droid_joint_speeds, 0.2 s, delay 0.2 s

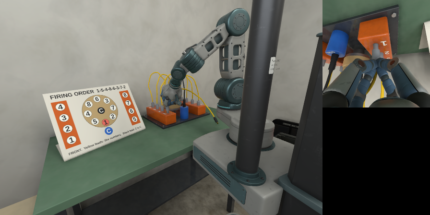R joints 19 -98 -4 141 49 26 9, 490 145 144, 68 -4 -73, 56 68 48, 2, tips 0 -7 159, 11 0 161, 0 14 159, -13 0 159. Torso joints 577. Base. Camera -284 476 355, 90 -33 -27, -36 -93 -5

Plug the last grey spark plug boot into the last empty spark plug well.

[0.01, 0.04, 0.12, 0.06, -0.08, -0.15, 0.12, 1.00, 0.000, 0.000, 0.000, 0.001, 0.000, 0.000, 0.000, 0.001, -0.004, -0.005, 0.000, 0.000, -0.001, 0.000, 0.000, 0.00]
